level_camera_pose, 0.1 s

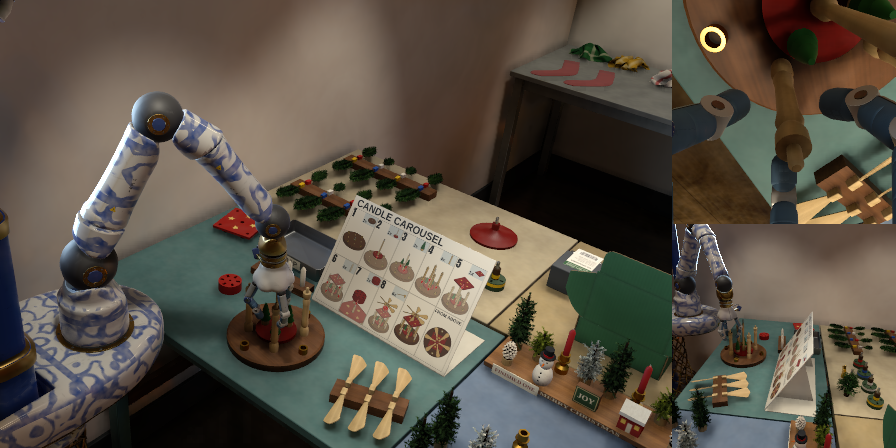R -51 1064 1370, 6 100 3, 100 -5 -2, 48, tips 0 -32 146, 28 16 147, -27 16 146. Base. Camera 1937, 4 51 86, 100 -9 0
R487766592506600503600495498048t500500500i500500500m500500500 B500500500

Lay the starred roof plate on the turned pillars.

R487765592m499501500
